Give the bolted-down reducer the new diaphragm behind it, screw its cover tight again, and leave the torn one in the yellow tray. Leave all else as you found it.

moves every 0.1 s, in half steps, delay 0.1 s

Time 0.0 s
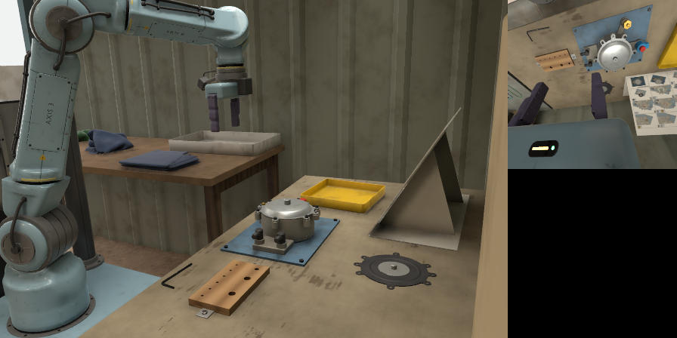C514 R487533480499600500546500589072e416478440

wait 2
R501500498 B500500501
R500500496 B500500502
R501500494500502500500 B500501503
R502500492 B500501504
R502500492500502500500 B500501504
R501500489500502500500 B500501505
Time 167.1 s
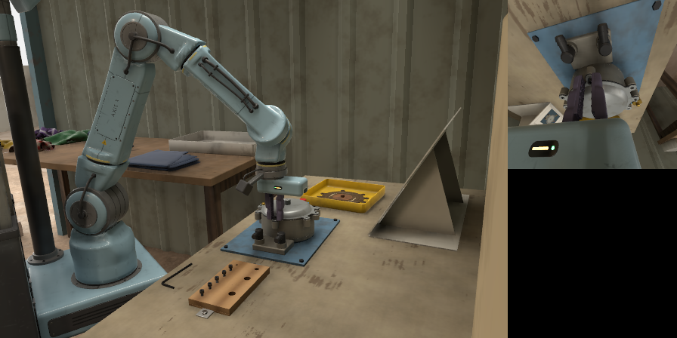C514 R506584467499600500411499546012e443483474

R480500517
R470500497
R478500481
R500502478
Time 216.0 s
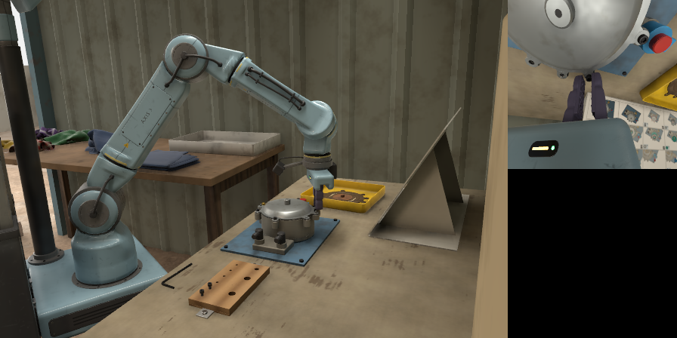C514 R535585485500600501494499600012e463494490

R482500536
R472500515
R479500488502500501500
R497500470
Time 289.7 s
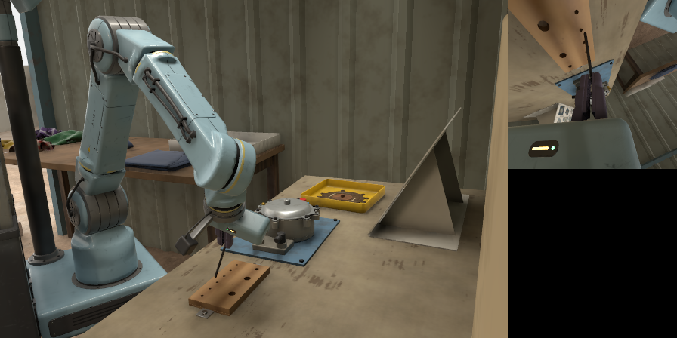C514 R483580425491585552411470534003e440488444

R500508491
R500508496501500498500
R501508503501500498500
R501508507
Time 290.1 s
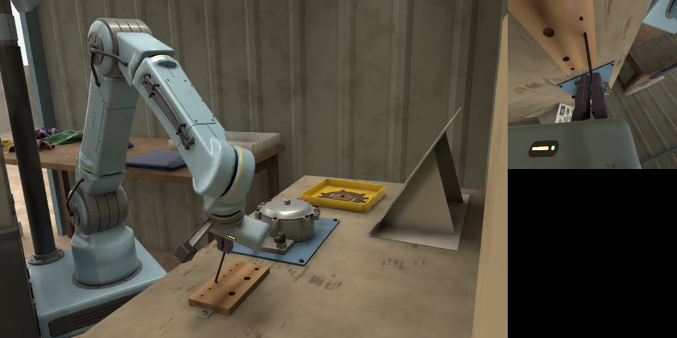C514 R483581424492585553411470534003e440489443

R502504505
R503504504
R504504502
R504504502
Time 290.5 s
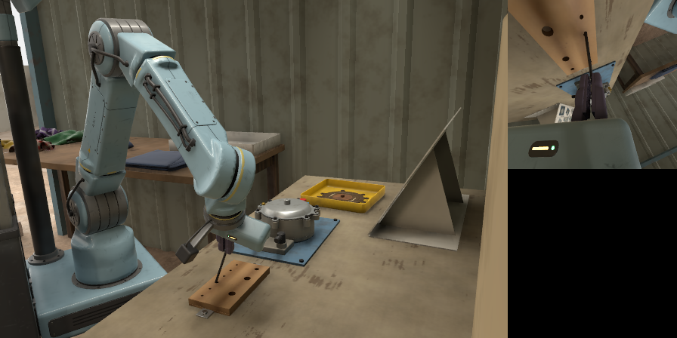C514 R483582425492585553411470534003e441489443

R504504502
R503504504501500498500
R499504502504500493500
R494502499504500487500
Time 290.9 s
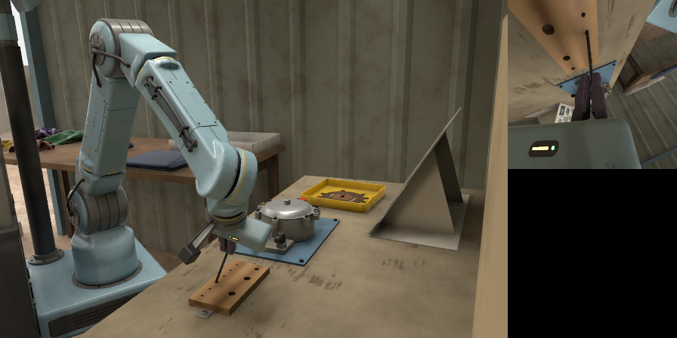C514 R484582425492584553410471533003e441489443

R490502497505500485500
R490504497504500487500
R491504496504500487500
R488506497504500487500
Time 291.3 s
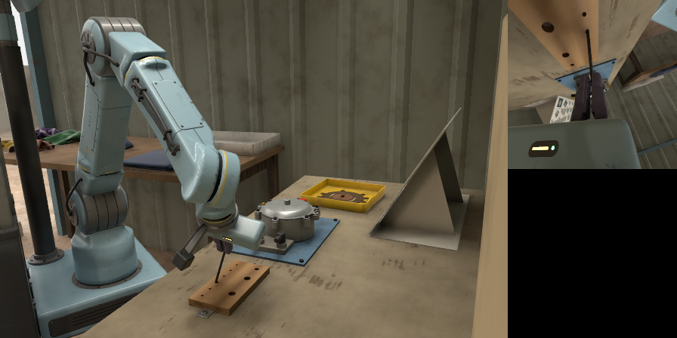C514 R482582425502583556408480533003e438488442

R488506497502500487500
R488508497502500487500
R489508495503500486500
R500500500500500500500
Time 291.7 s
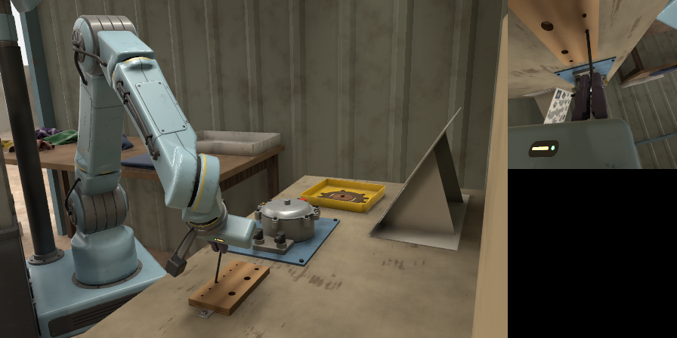C514 R480581424511580559406489532003e434488441

hold
hold
hold
hold
